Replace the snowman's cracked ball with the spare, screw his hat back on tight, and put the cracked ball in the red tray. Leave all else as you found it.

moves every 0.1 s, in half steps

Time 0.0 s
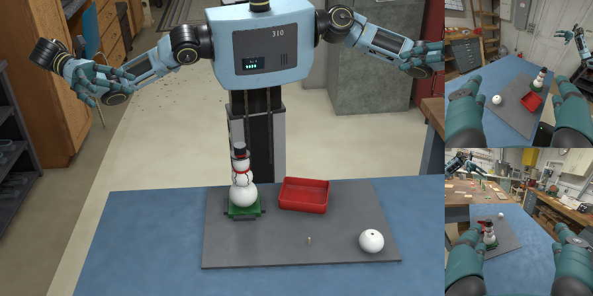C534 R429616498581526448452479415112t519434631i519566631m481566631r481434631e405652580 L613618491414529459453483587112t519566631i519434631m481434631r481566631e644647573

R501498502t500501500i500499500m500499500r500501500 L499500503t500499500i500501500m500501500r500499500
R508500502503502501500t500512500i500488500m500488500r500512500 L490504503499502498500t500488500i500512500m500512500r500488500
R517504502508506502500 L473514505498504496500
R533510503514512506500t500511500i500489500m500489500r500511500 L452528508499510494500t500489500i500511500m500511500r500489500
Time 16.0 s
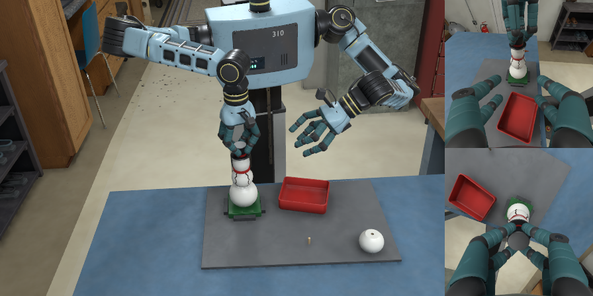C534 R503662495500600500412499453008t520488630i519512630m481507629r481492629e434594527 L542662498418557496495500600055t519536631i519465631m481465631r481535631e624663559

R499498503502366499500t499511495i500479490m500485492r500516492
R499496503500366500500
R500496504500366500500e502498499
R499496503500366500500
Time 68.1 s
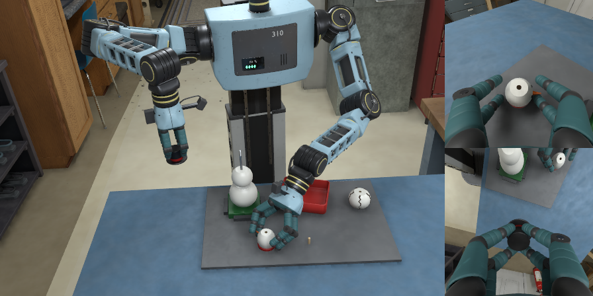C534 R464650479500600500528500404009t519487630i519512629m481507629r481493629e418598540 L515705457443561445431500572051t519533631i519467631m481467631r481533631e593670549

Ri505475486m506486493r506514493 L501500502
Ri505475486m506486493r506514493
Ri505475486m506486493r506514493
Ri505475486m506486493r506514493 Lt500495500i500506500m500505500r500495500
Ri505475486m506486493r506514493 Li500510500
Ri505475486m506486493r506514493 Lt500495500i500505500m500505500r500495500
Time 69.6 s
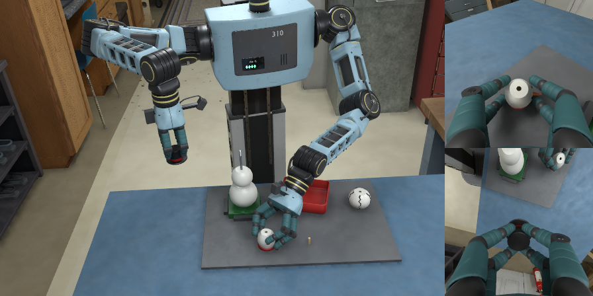C534 R464650479500600500528500404009t519487630i519512629m481507629r481493629e418598540 L515705457443561445431500572027t519523630i519480630m481472631r481527631e593670549

Ri505475486m506486493r506514493
Ri505475486m506486493r506514493
Ri505475486m506486493r506514493
Ri505475486m506486493r506514493
Ri505475486m506486493r506514493 L502496504
Ri505475485m506486493r506514493 L502480504
Ri505475485m506486493r506514493 L502460504
Ri505475485m506486493r506514493 L500432509500504500500
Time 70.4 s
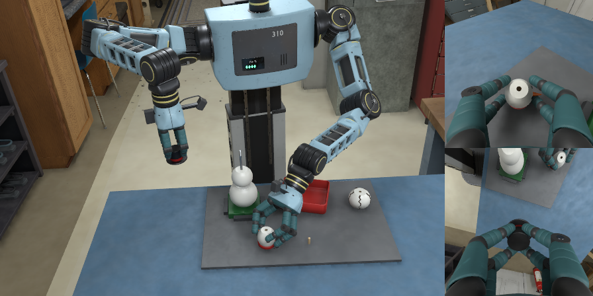C534 R464650479500600500528500404009t519487630i519512629m481507629r481493629e418598540 L515703457443561445431500572027t519523630i519480630m481472631r481527631e594669548

Ri505475486m506486493r506514493 L498412517500512500500e515480485
Ri505475486m506486493r506514493 L493398529500522500500e517476482
Ri505475486m506486493r506514493 L489396542500532500500
Ri505475485m506486493r506514493 L487400552500540500500
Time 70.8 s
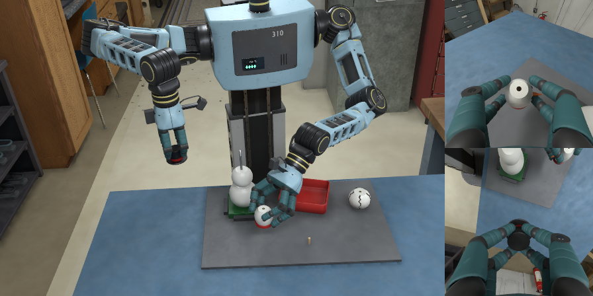C534 R464650479500600500528500404009t519487630i519512629m481507629r481493629e418598540 L514687461438562451439501579027t519523630i519480630m481472631r481527631e597666546

Ri505475485m506486493r506514493 L485404556500544500500
Ri505475486m506486493r506514493 L486406558503546501500
Ri505475486m506486493r506514493 L483404557503546501500
Ri505475485m506486493r506514493 L484404559503546501500
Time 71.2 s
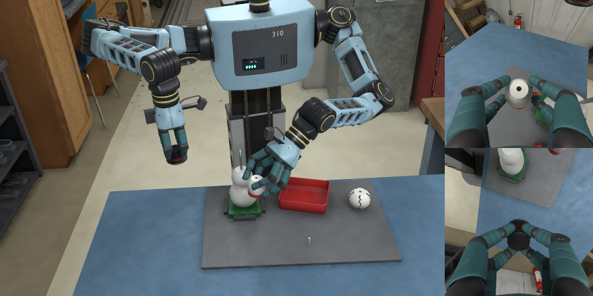C534 R464650479500600500528500404009t519487630i519512629m481507629r481493629e418598540 L511670471428562469461500592027t519523630i519480630m481472631r481527631e600660542

Ri505475485m506486493r506514493 L484406559500544500500
Ri505475485m506486493r506514493 L481416567500542500500e484470479
Ri505475486m506486493r506514493 L478428573500538500500
Ri505475486m506486493r506514493 L477456580501530502500
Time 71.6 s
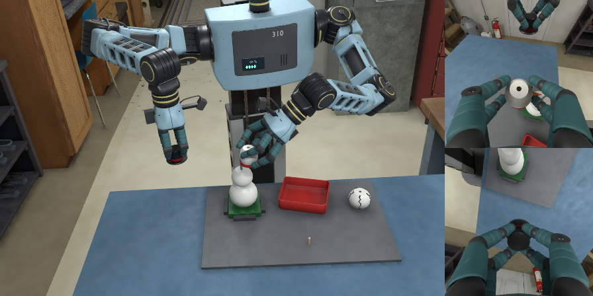C534 R464650479500600500528500404009t519487630i519512629m481507629r481493629e418598540 L507656482423562487484500599027t519523630i519480630m481472631r481527631e599654538

Ri505475485m506486493r506514493 L477478580501520502500
Ri505475485m506486493r506514493 L482498569
Ri505475485m506486493r506514493 L486506551
Ri505475485m506486493r506514493 L493506529
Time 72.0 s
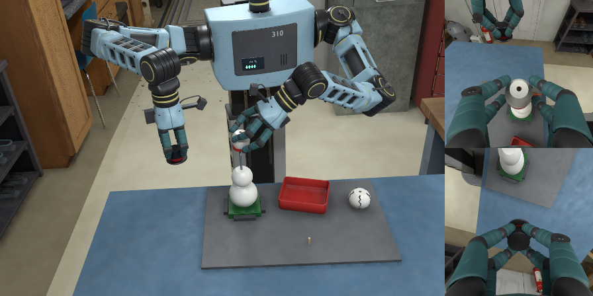C534 R464650479500600500528500404009t519487630i519512629m481507629r481493629e418598540 L504654494422562494493500600027t519523630i519480630m481472631r481527631e600656539

Ri505475485m506486493r506514493 L497504515
Ri505475485m506486493r506514493
Ri505475485m506486493r506514493 L502500504
Ri505475485m506486493r506514493
Ri505475485m506486493r506514493
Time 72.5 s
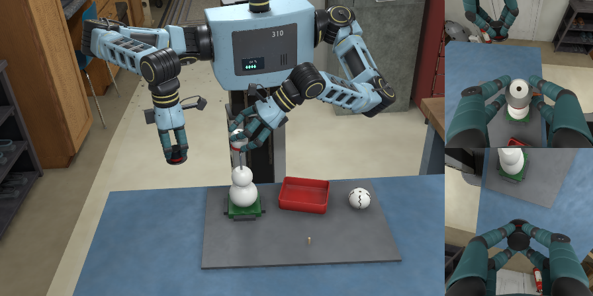C534 R464650479500600500528500404009t519487630i519512629m481507629r481493629e418598540 L503654495421562495493500600027t519523630i519480630m481472631r481527631e600656540

Ri505475485m506486493r506514493 L502504504
Ri505475485m506486493r506514493 L501512502
Ri505475485m506486493r506514493 L501516502
Ri505475485m506486493r506514493 L501516502
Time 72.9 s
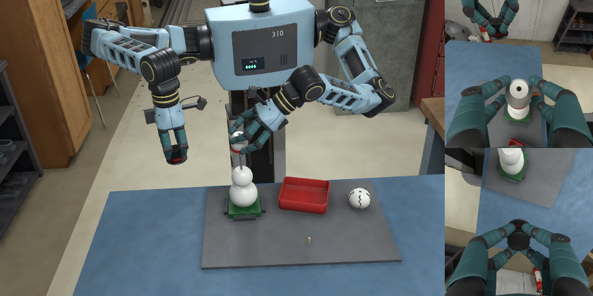C534 R464650479500600500528500404009t519487630i519512629m481507629r481493629e418598540 L503656495421562495493500600027t519523630i519480630m481472631r481527631e600657540

Ri505475485m506486493r506514493 L502512504
Ri505475485m506486493r506514493 L504510503
Ri506475485m506486493r506514493 L504506503
Ri506475485m506486493r506514493
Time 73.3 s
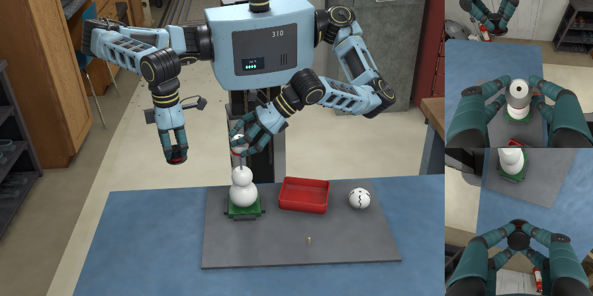C534 R464650479500600500528500404009t519487630i519512629m481507629r481493629e418598540 L503658495421562495493500600027t519523630i519480630m481472631r481527631e600658541

Ri506475485m506486493r506514493
Ri506475485m506486493r506514493
Ri506475485m506486493r506514493
Ri506475485m506486493r506514493 L502502504
Ri506475485m506486493r506514493 L502518504
Ri506475485m506486493r506514493 L502536504
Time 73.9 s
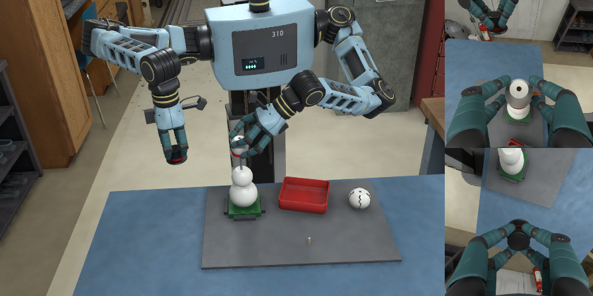C534 R464650479500600500528500404009t519487630i519512629m481507629r481493629e418598540 L503660495421562495493500600027t519523630i519480630m481472631r481527631e600658541

Ri506475485m506486493r506514493 L501554502
Ri506475485m506486493r506514493 L502562504
Ri506475485m506486493r506514493 L502554504
Ri506475485m506486493r506514493 L502540504
